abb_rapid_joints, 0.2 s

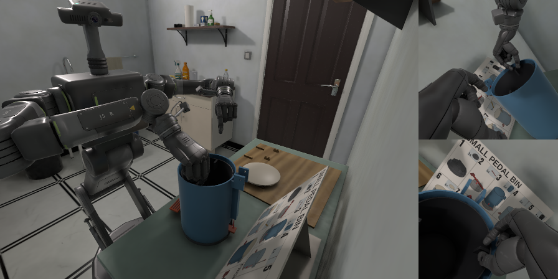R joints 94 27 -85 103 55 -80 72, 526 -33 1049, 7 2 -100, 99 11 8, 5, tips 15 33 124, 15 61 126, 7 44 74, -10 40 66, -21 39 59. L joints 65 74 -53 121 102 -37 -14, 446 185 1103, 31 -39 -87, -52 69 -50, 55, tips 15 2 125, 15 -92 125, 6 -44 75, -10 -40 66, -21 -39 59. Torso joints 310. Base. Camera 825 -353 1383, -56 70 -44, 78 63 1
T_ROB_R: MoveAbsJ [94.2,26.9,-85.0,103.1,54.9,-80.5,71.7], vmax, fine, tool0;
T_ROB_R: g_MoveTo 4.7;
T_ROB_R: Set_thumb [15.0,32.6,123.9];
T_ROB_R: Set_index [15.5,60.7,125.8];
T_ROB_R: Set_middle [6.6,43.9,74.5];
T_ROB_R: Set_ring [-9.6,40.5,66.1];
T_ROB_R: Set_little [-21.3,39.4,59.4];
T_ROB_L: MoveAbsJ [64.5,73.9,-52.9,120.9,101.5,-37.1,-13.6], vmax, fine, tool0;
T_ROB_L: g_MoveTo 54.8;
T_ROB_L: Set_thumb [15.0,1.8,124.8];
T_ROB_L: Set_index [15.0,-92.3,125.3];
T_ROB_L: Set_middle [6.1,-43.7,74.7];
T_ROB_L: Set_ring [-10.0,-40.3,65.6];
T_ROB_L: Set_little [-21.2,-38.9,59.3];
Set_torso [310.3];
Set_base [0.0,0.0,0.0];

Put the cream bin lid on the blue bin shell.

T_ROB_R: MoveAbsJ [96.6,30.4,-82.7,104.7,58.3,-78.9,65.7], vmax, fine, tool0;
T_ROB_R: g_MoveTo 4.6;
T_ROB_R: Set_thumb [15.0,31.5,124.2];
T_ROB_R: Set_index [15.4,60.6,125.8];
T_ROB_R: Set_ring [-9.6,40.6,66.2];
T_ROB_R: Set_little [-21.1,39.3,60.0];
T_ROB_L: MoveAbsJ [62.9,70.6,-51.8,112.9,113.1,-46.1,-31.5], vmax, fine, tool0;
T_ROB_L: g_MoveTo 42.9;
T_ROB_L: Set_thumb [15.0,-7.2,117.8];
T_ROB_L: Set_index [15.0,-83.3,114.3];
T_ROB_L: Set_middle [6.0,-43.5,74.9];
T_ROB_L: Set_ring [-10.0,-40.3,65.7];
T_ROB_L: Set_little [-20.9,-38.9,59.3];
Set_base [0.0,-0.1,0.0];
